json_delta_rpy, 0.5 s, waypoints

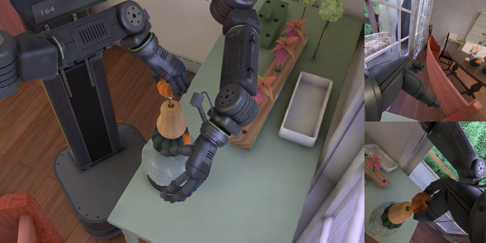R 390 109 436, 0 0 -100, 81 58 0, 51, tips 13 6 104, 18 69 105, 3 70 106, -11 64 102, -23 66 92. L 589 -30 437, -42 -69 -59, -86 51 2, 81, tips 12 11 103, 18 -88 105, 3 -90 105, -11 -90 102, -24 -88 86. Base. Camera 934 -221 1179, -48 32 -82, 55 83 0

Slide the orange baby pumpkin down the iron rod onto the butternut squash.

{"right": {"position": {"x": -1.0, "y": 2.5, "z": -13.6}, "rotation": {"roll": 0.2, "pitch": 0.5, "yaw": 0.0}, "grip": 0.45, "thumb": {"thumb_x": 0.0, "thumb_y": 16.4, "thumb_z": -1.2}, "index": {"index_x": -0.6, "index_y": -9.2, "index_z": -1.3}, "middle": {"middle_x": 0.1, "middle_y": -5.5, "middle_z": -1.4}, "ring": {"ring_x": 0.2, "ring_y": -1.0, "ring_z": 0.4}, "little": {"little_x": 0.1, "little_y": -0.1, "little_z": 0.0}}, "left": {"position": {"x": 0.0, "y": -0.1, "z": 0.0}, "rotation": {"roll": 0.1, "pitch": 0.0, "yaw": 0.0}, "thumb": {"thumb_x": 0.0, "thumb_y": 0.1, "thumb_z": 0.0}, "index": {"index_x": 0.0, "index_y": -1.2, "index_z": -0.7}, "middle": {"middle_x": 0.0, "middle_y": -0.2, "middle_z": 0.0}, "ring": {"ring_x": 0.1, "ring_y": -0.1, "ring_z": 0.0}, "little": {"little_x": 0.0, "little_y": -0.2, "little_z": -0.1}}}
